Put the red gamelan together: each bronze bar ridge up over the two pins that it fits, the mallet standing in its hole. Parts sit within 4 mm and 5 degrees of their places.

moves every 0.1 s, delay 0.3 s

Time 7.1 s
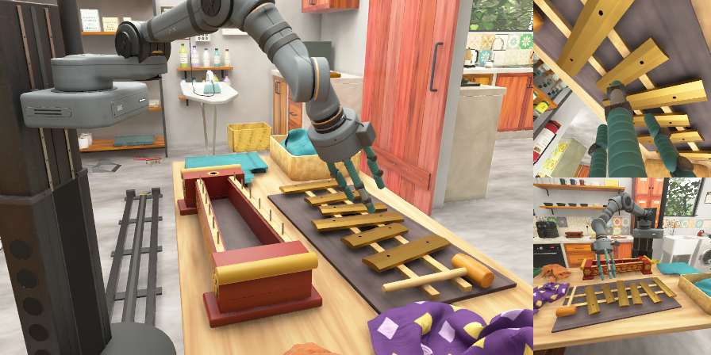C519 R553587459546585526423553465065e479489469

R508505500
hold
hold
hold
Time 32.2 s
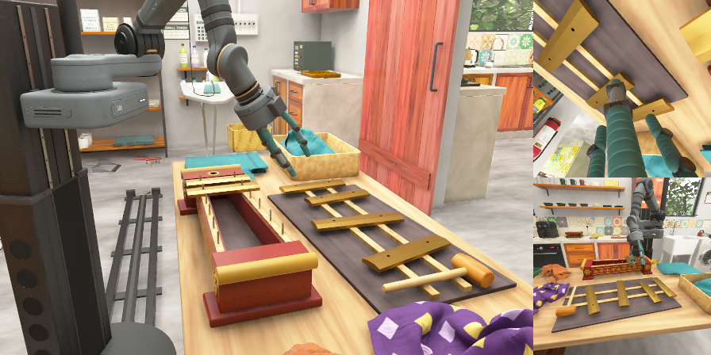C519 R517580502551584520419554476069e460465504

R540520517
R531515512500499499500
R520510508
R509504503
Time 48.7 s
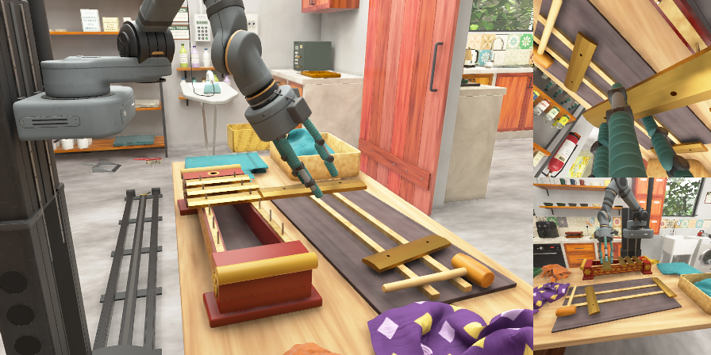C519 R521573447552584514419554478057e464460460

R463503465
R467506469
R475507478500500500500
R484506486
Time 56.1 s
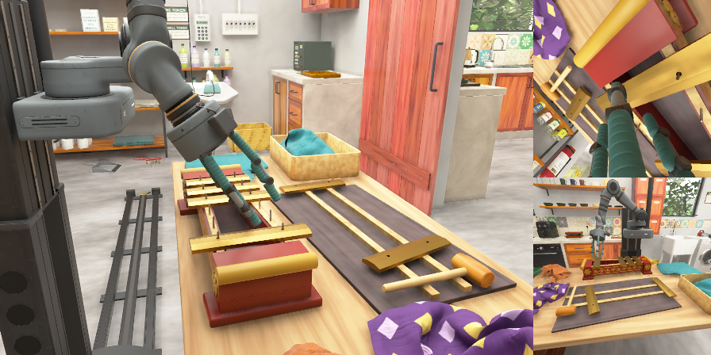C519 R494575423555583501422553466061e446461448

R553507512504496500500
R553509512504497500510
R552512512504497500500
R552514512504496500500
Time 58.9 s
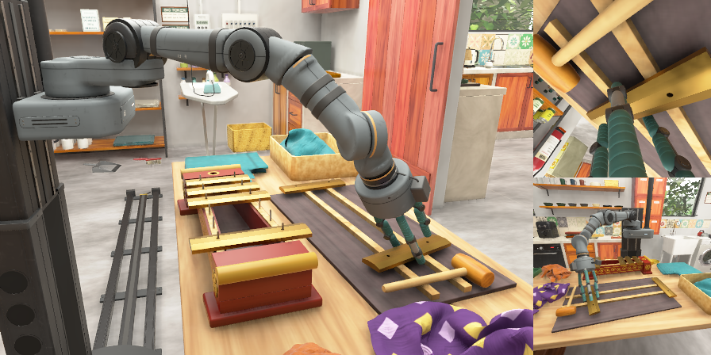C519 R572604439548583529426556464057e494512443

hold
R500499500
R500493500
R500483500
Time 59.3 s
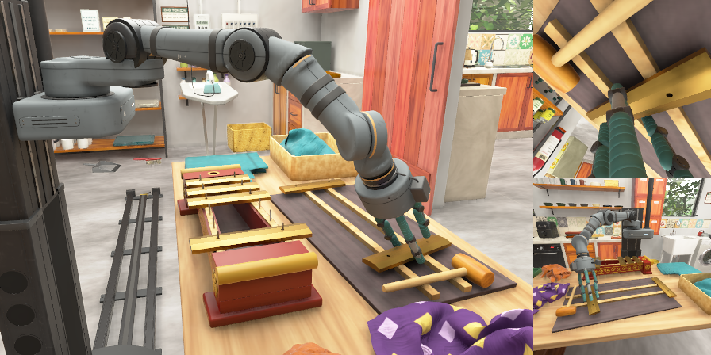C519 R572604439548583529426556464056e494512443

R499466499
R496453498
R491447498
R487448498500501500500
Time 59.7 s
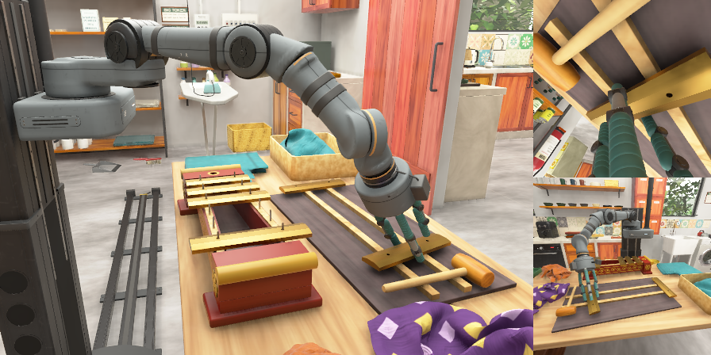C519 R572601439548583529425556463056e494505443

R477456497500502499500
R465467498500503500500
R454480497500504500500
R448490497501504501500
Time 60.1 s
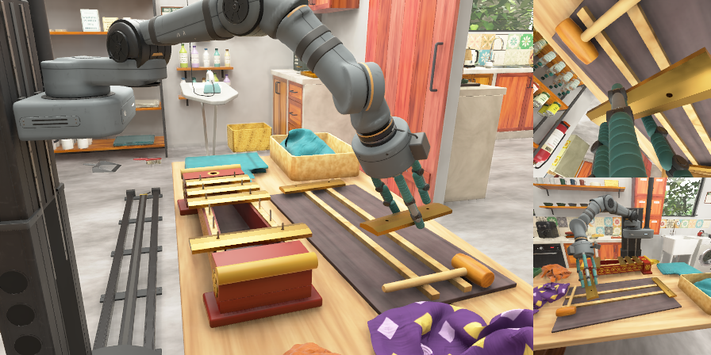C519 R568580438549583528425556464056e489484445

R445497498501504501500
R445498498500504501500
R445498498500504501500
R445498498501504501500
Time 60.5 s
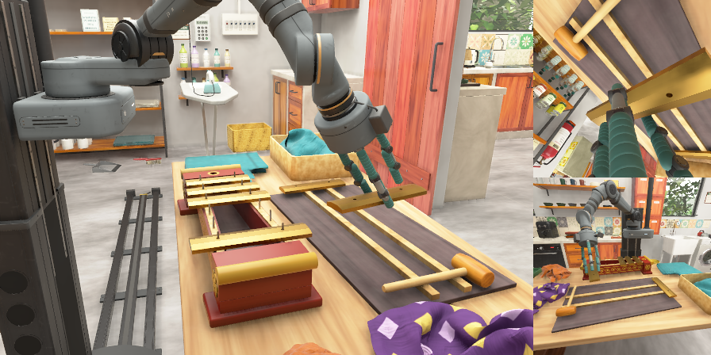C519 R548574437551582525424557469056e477470447

R445499498501505501500
R445499497501505501500
R445499498500504501500
R446499498500504501500
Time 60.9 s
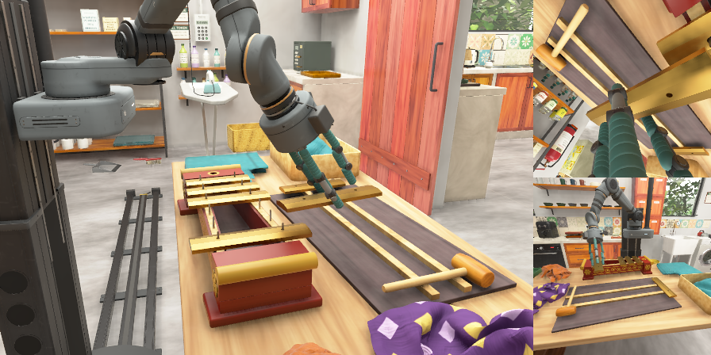C519 R525574437553582521422557475056e465463447

R448503498501504501500
R454507498501503501500
R465509498
R478507500
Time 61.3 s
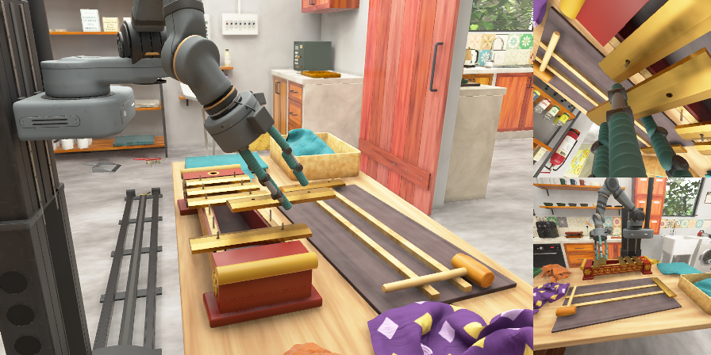C519 R505574436554583517420556479056e454459446

R489503500
R496500500
hold
hold
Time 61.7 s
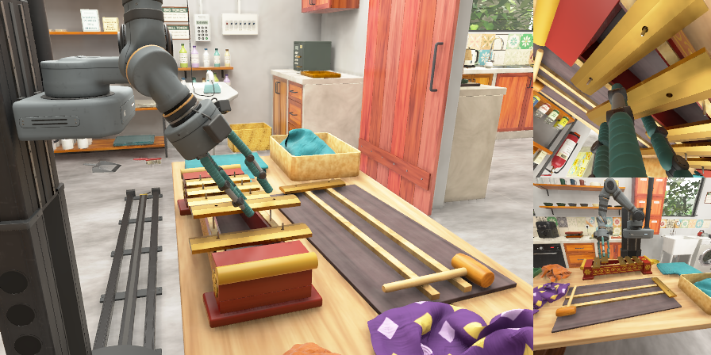C519 R489578436554583517419556482056e445461442

hold
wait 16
R499500501
R498502502
R498503502
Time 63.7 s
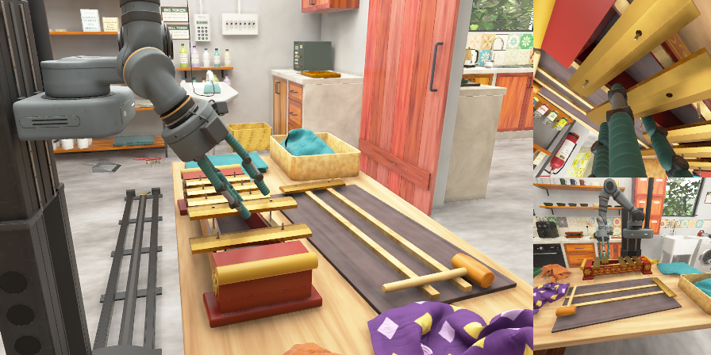C519 R489578436553583517419556482056e445461442

R498503502
R499504501
R499504500
R499503500
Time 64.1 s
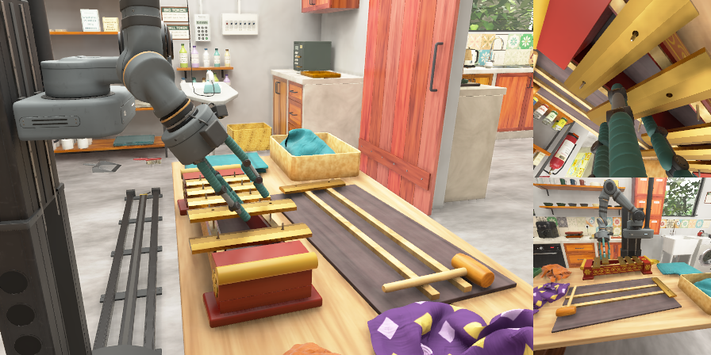C519 R489580437554583517419556482056e445462441

R499503500
R499503500
R499503500
R499503500
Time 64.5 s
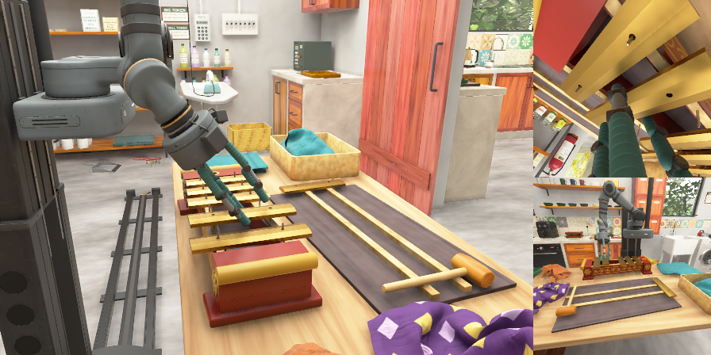C519 R489582437553583517419556482056e445464440

R499504500
R499504500
R499503500e500502495
R499502500500500500510
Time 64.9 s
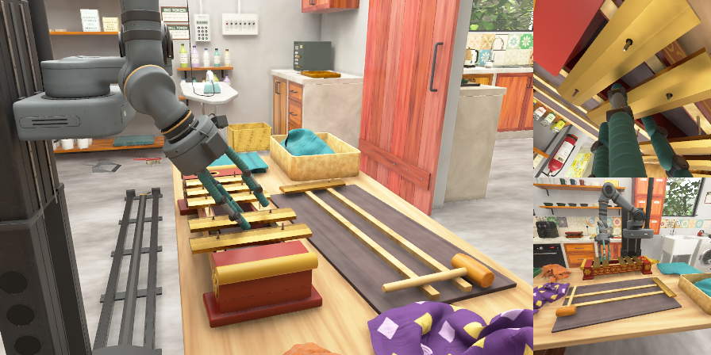C519 R489585437554583517419556482056e445466440

R499501500500500500504
hold
hold
hold
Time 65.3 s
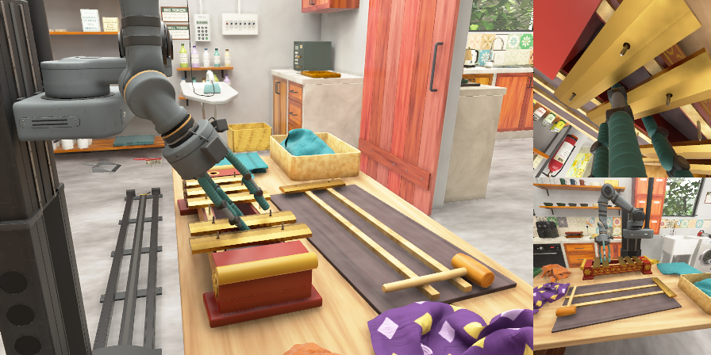C519 R489586437554583517419556482060e446468438

hold
R500493500
R500484501
R501474502
R502469506
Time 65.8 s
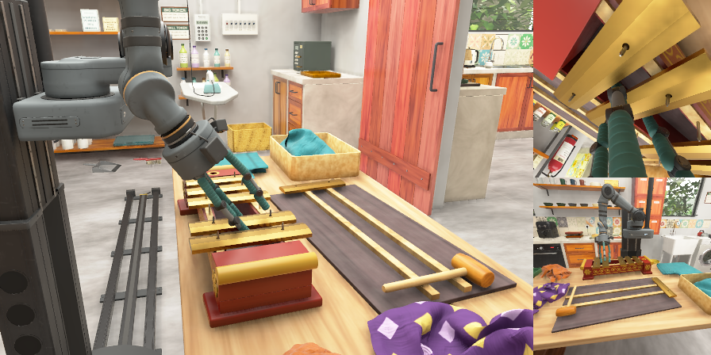C519 R489586437554583517419556482060e446467438

R506474515
R511485526
R517495538500499500500
R520500545
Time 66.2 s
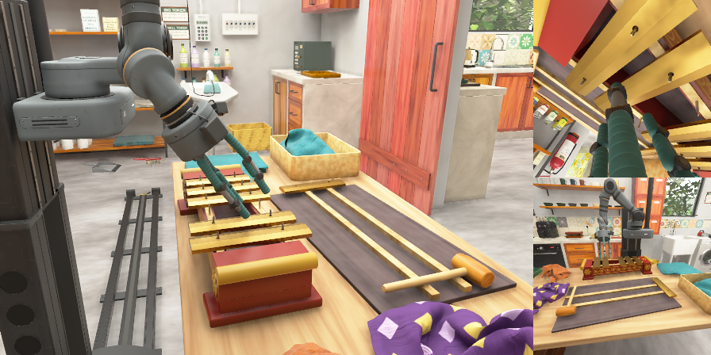C519 R489576438554583516419556482060e445459443

R520502548500499500500
R520503549
R521503549500499500500
R520504548
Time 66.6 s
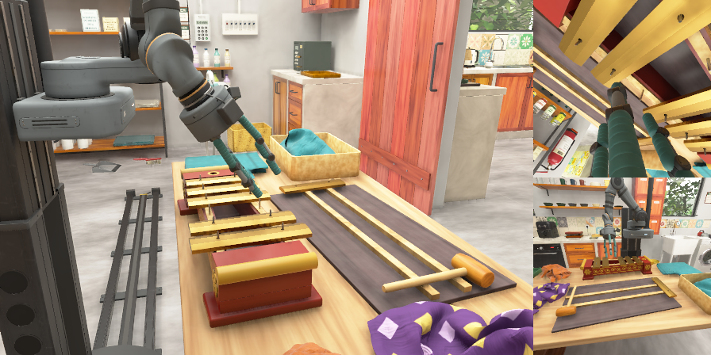C519 R496573452553583517419556481060e449455457

R521506548
R520507548500499500510
R520509548
R520510548
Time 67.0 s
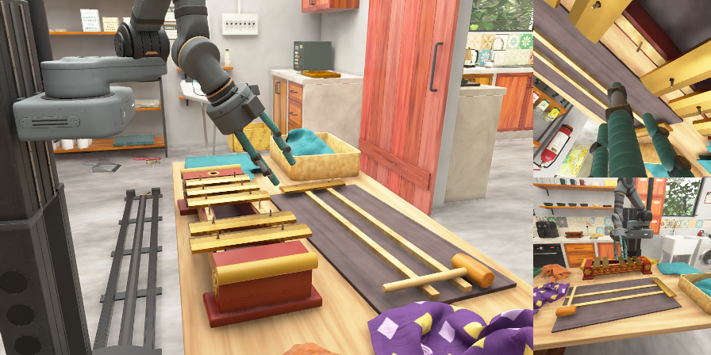C519 R504574473553583517419555480060e455456473

R520512548e516511537
R519513547500499499500e515513535
R520515546
R519516546
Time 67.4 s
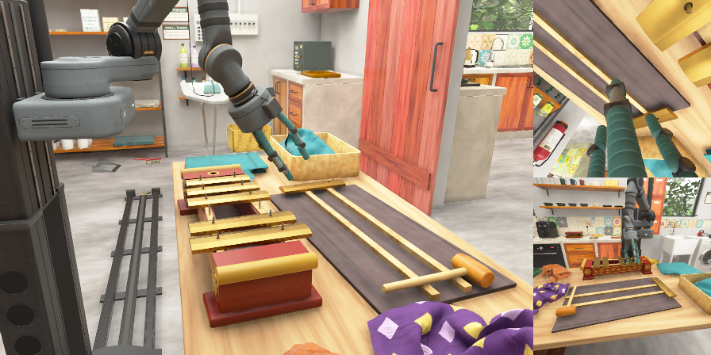C519 R513578494552583518419555479070e461460490

R519516546500499500500
R519517546
R518517542
R516515538
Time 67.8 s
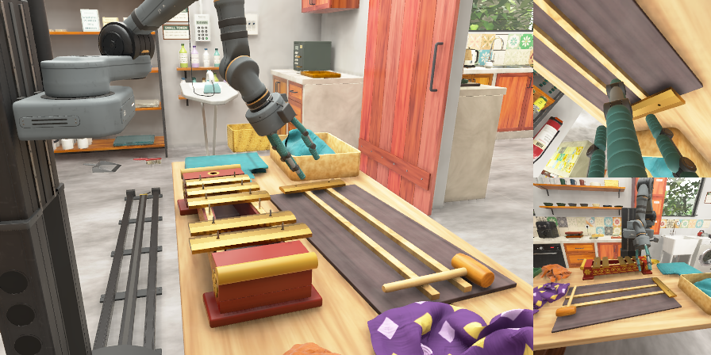C519 R522585514552583518419555479070e468467505

R512510528
R508506519
R504503508
R501501502
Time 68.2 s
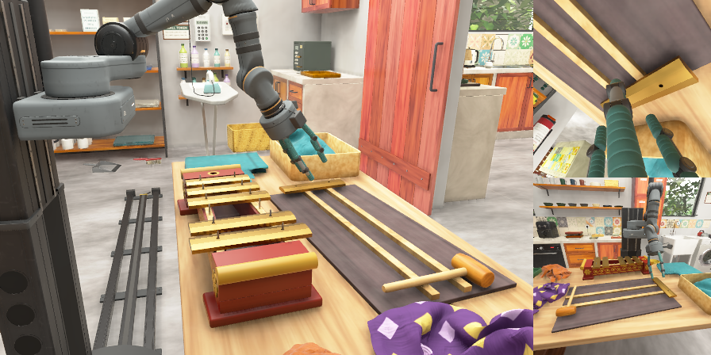C519 R530592532552583519419555478070e472475520

hold
hold
R502505500500499500500
R504511500500499501500
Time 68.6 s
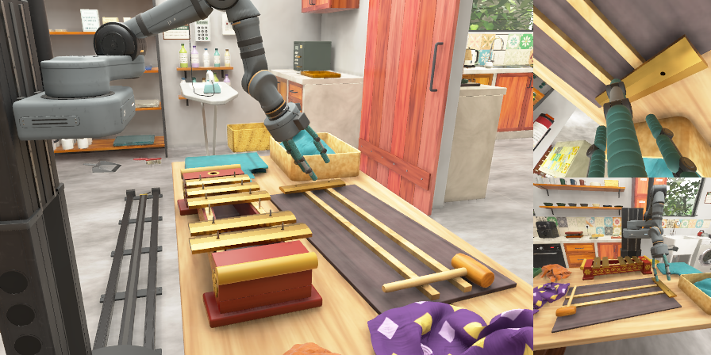C519 R532594537552583519420555478070e472478524

R505517500
R504519499
R502517500499499500500
R501513500499499500472
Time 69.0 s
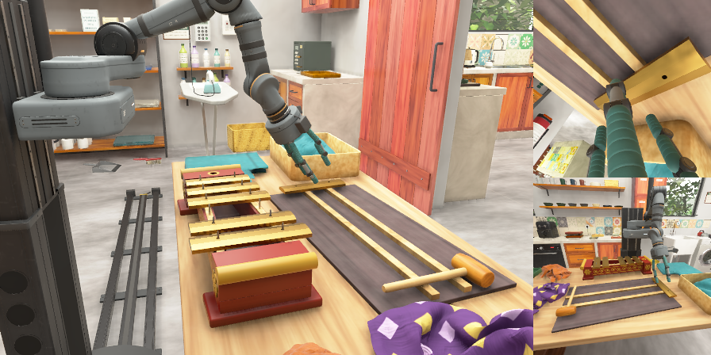C519 R534598537551584519419554477070e475481524

R500508500500500500500
hold
hold
R500500500
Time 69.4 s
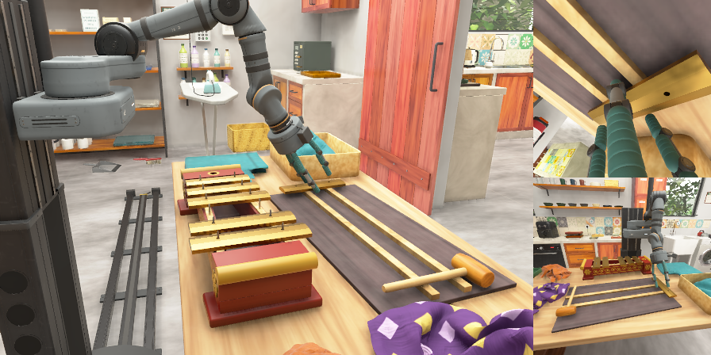C519 R534604537551584519419554476065e477486524

hold
hold
hold
R500499500
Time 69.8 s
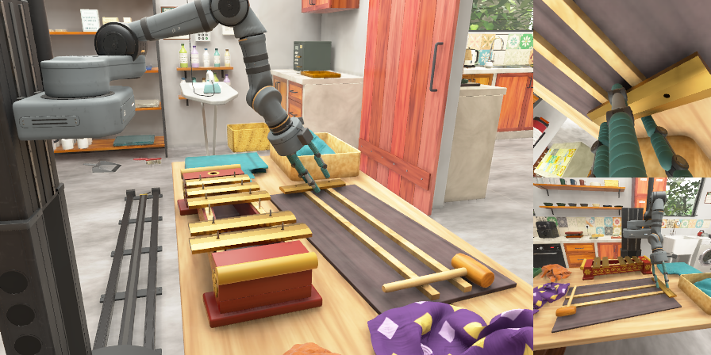C519 R534604537551584519419554476055e477487524

R500492500
R499482500
R499465499
R495453498
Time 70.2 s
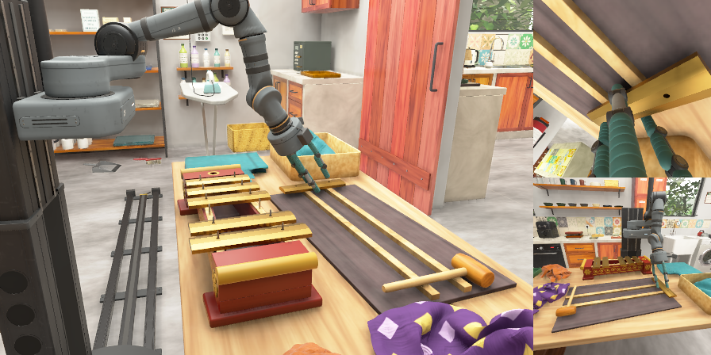C519 R534604537551584519419554476054e477487524

R493447494
R490449490
R486458478
R481470467
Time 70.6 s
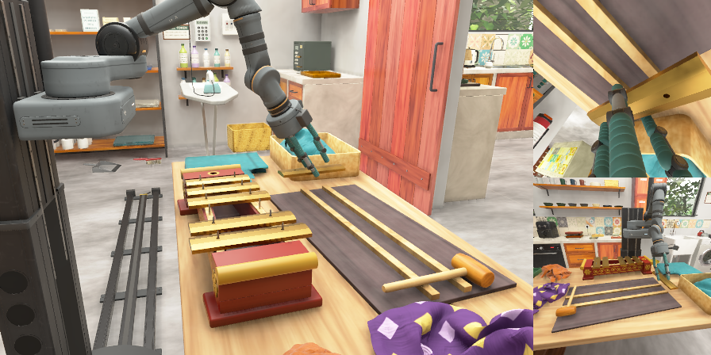C519 R532587536551584519419554476054e471471523

R477484457500501500500
R474494452
R473498450500502500500
R472499450
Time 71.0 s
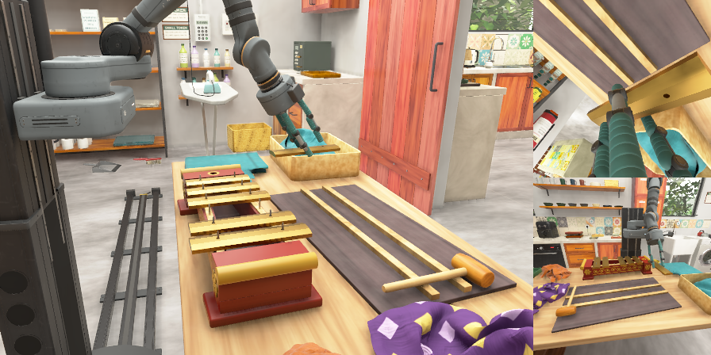C519 R526574526551584519419554477054e465459517

R472499450
R472499449500501501500
R473498449e484496464
R473498450499502500500e478498467
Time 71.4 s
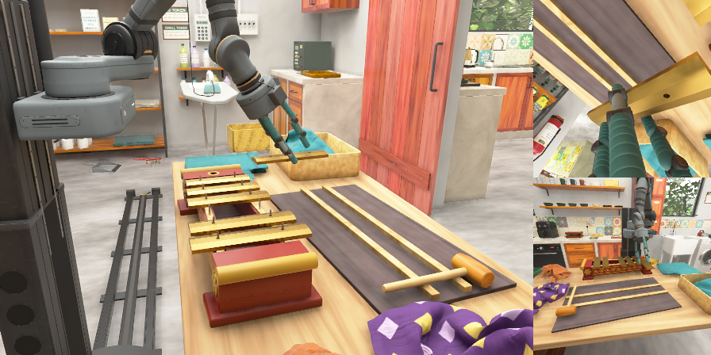C519 R514574506552584518419555478054e460456502

R472499450e479499467
R472499451e483499463
R473499450500501501500e484499462
R473500450500502501500e484500462
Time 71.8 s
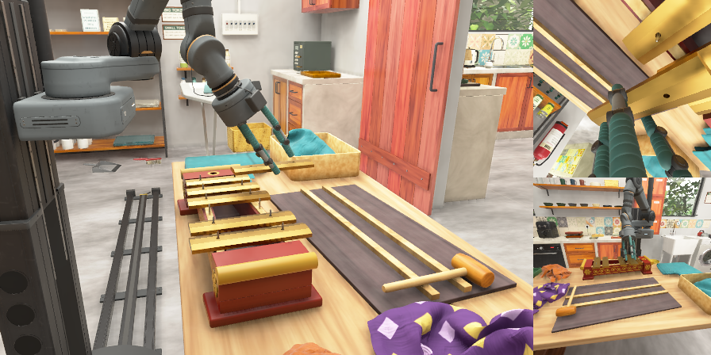C519 R501573482552584517419555479054e451455481

R474503453e485503463
R476506458e487506463
R482508469
R489507480
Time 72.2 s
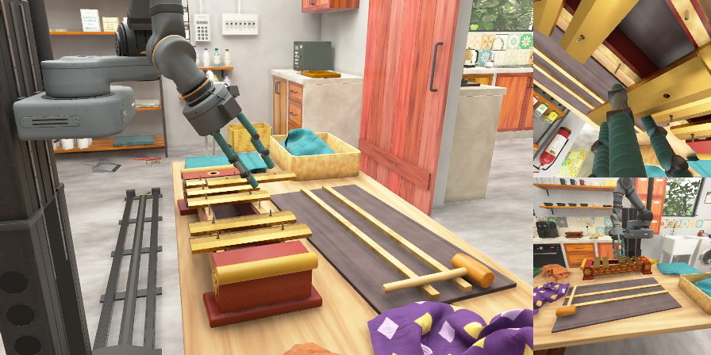C519 R489574461552584517418555481054e444456464

R495503492
R498499498
R499498501
hold
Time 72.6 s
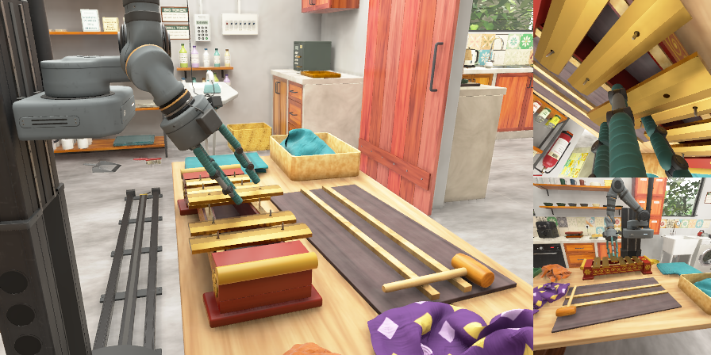C519 R484578452552584517418555481054e441459455

hold
hold
hold
hold
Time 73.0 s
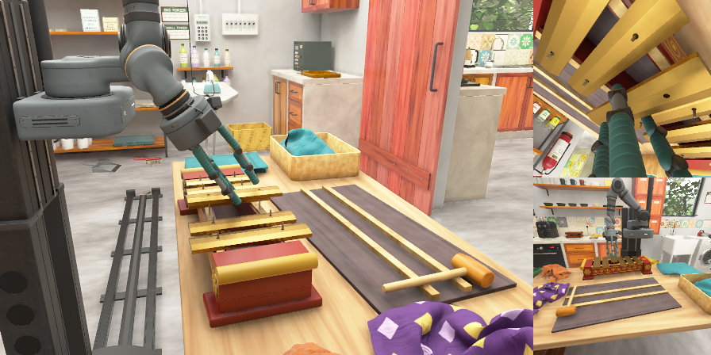C519 R484578452552584516418554481054e441459455

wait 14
R499501500
R500503501
R500504502
R499503501
R499503500
R499504500
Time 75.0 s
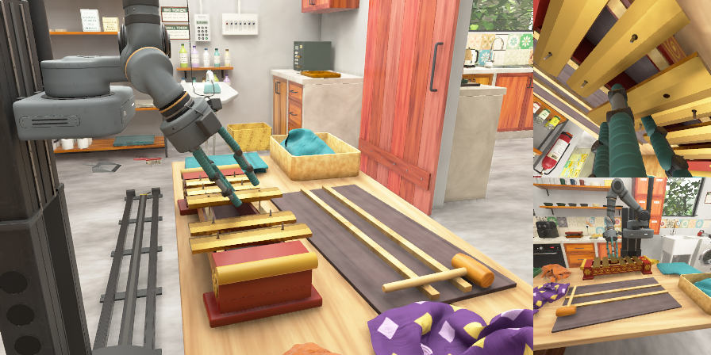C519 R484579452552584516418555481054e442461455

R499504500
R499503500
R499503500
R499504500
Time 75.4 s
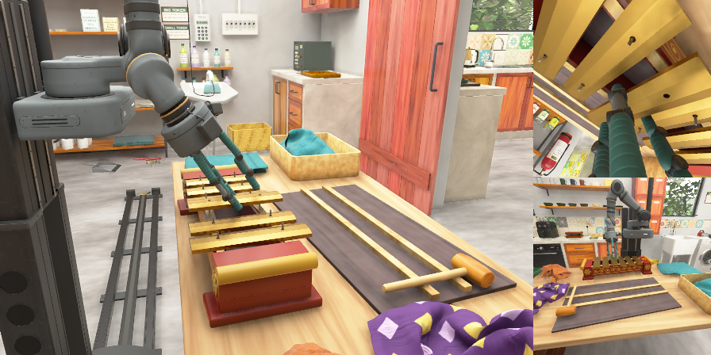C519 R484581452552584516418554481054e442462454

R499504500
R499504501
R499503501
R499503500
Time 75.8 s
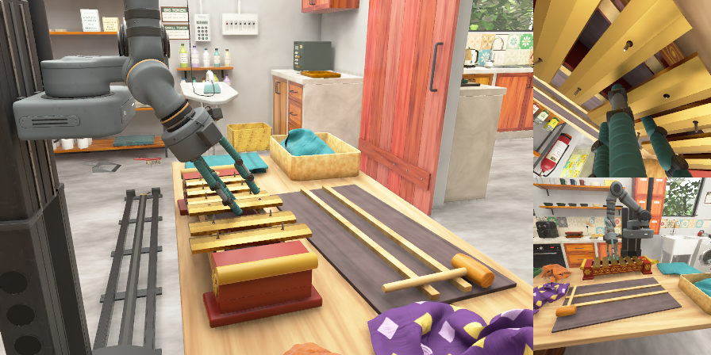C519 R484584452552584516418554481054e442464453

R499503499500500500510
R499501499500500500504
hold
hold
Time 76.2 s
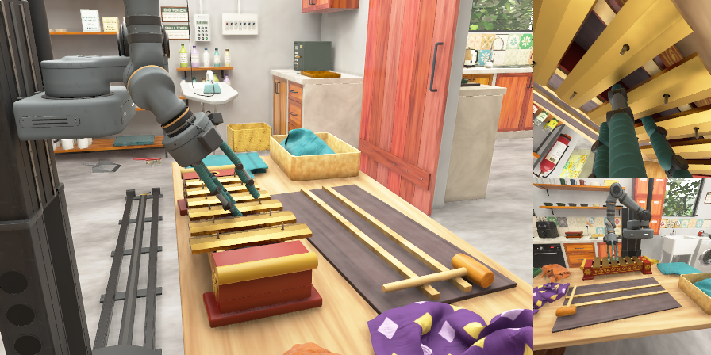C519 R484586452552584516418555481055e442467452

hold
hold
R500493501
R500485501
R500476500
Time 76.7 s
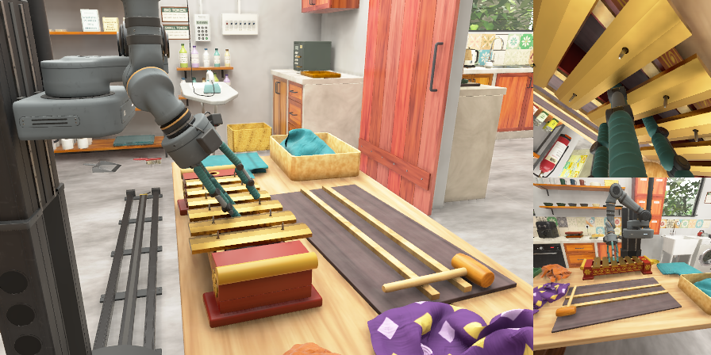C519 R484586452552584516418554481059e442467452

R500470500
R500473500
R500481501
R500491501
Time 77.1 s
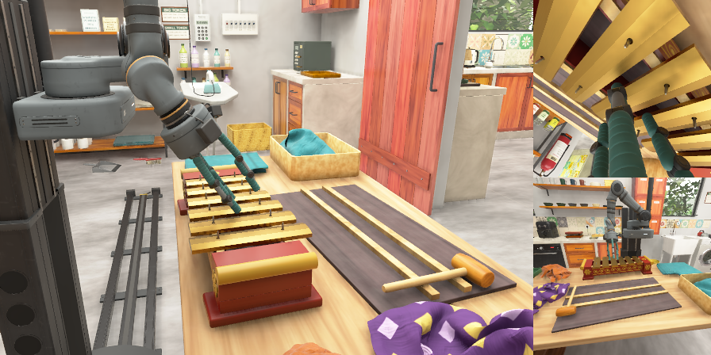C519 R484580452552584516418554481059e442461454

R500497500
hold
hold
hold
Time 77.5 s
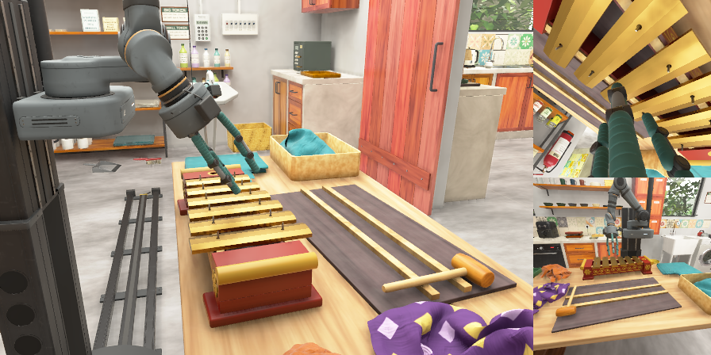C519 R484572452552584516418554481059e441454459

B500498505
B500493514
B501487526
B501481536
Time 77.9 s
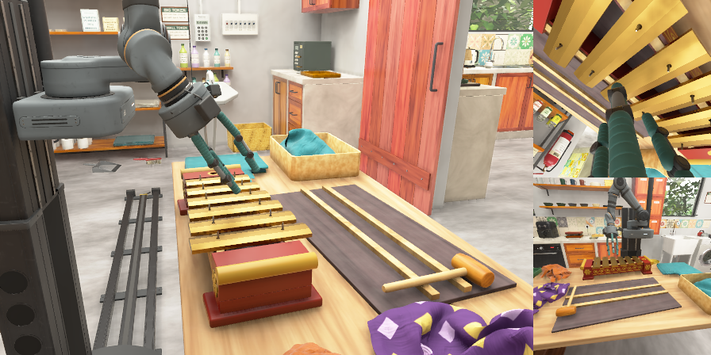C519 R484572452552584516418554481059e441454459

B500476545
B500472554
R500500500 B499467562
B497464568
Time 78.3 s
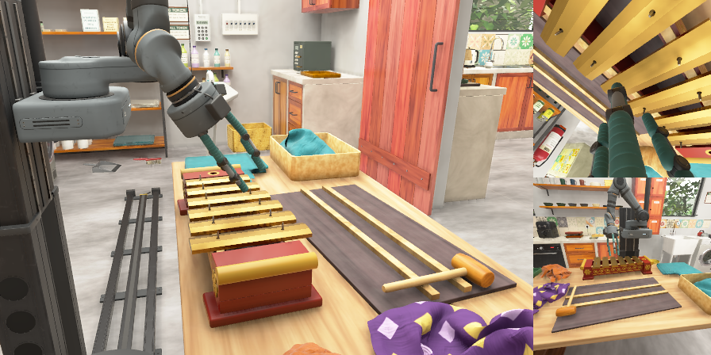C519 R488572455550584520420554474059e443454458

B495461573
B493459576
B490457579
B487458580
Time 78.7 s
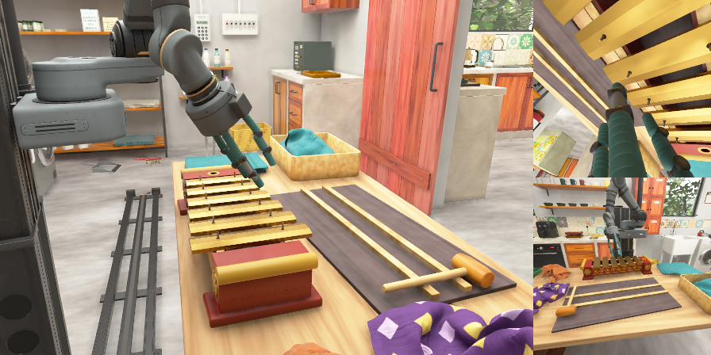C519 R494572463546584530427554459059e449454457

B484459580
B482461577
B482464574
B481468569
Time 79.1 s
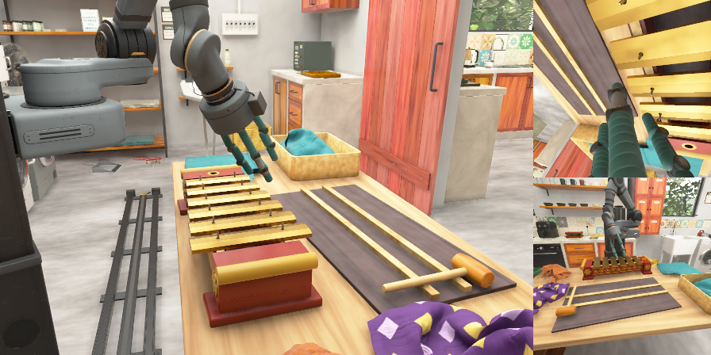C519 R495572470537584540439554443059e454454455

B481472563
B483476556
B484481548
B486486539
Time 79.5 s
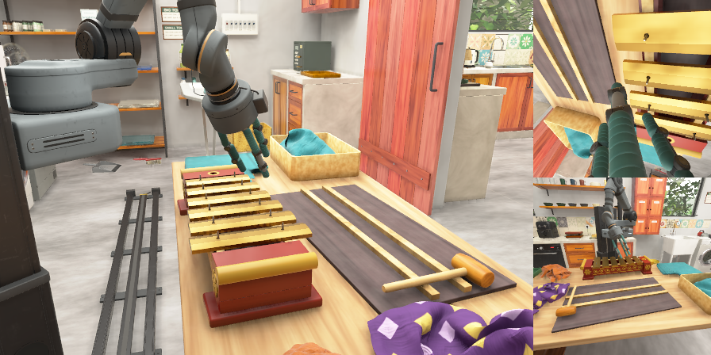C519 R492572477528584547452554431059e455454453

B490490529
B494493518
B497497508
hold
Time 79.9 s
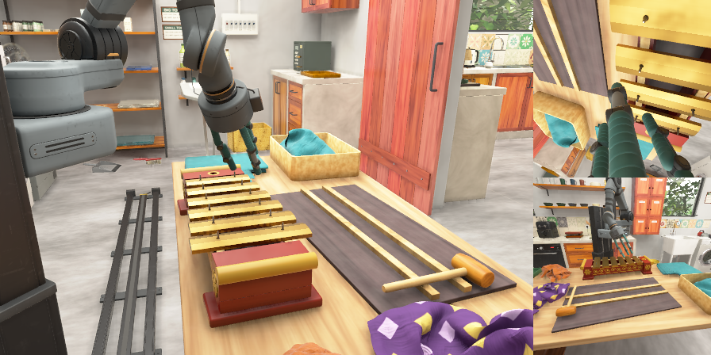C519 R486572480521584550462554425059e454454451

hold
hold
hold
hold
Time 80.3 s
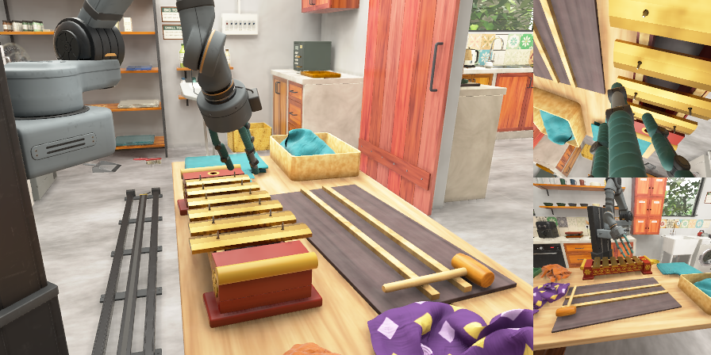C519 R485572481520584551464554424059e453454451

hold
hold
hold
R507500497500501500540
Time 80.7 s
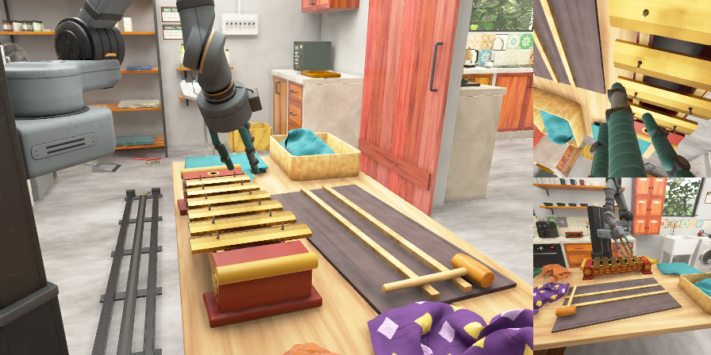C519 R485572481520584551464554424059e453454451

R515501492500503500540
R525502486500506500540
R534502482499508500540
R542502479499509500535
